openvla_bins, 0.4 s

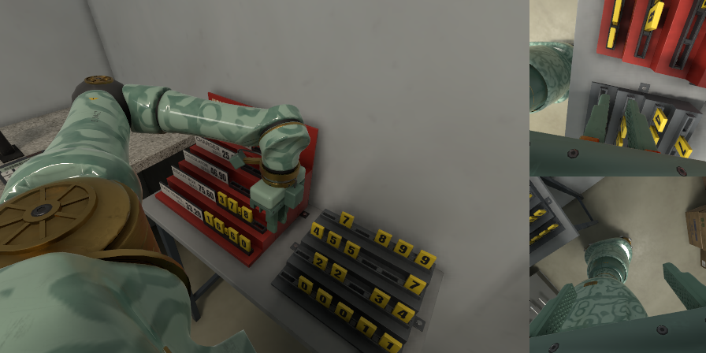R 286 147 17, 0 79 62, 56 51 -65, 110. L 25 94 537, 0 78 63, 63 -49 61, 22. Base. Head 56 38. Camera 553, 0 -78 -62

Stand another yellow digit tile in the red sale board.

128 128 128 128 128 128 255 166 175 103 127 128 128 51 128 128 128 128 128
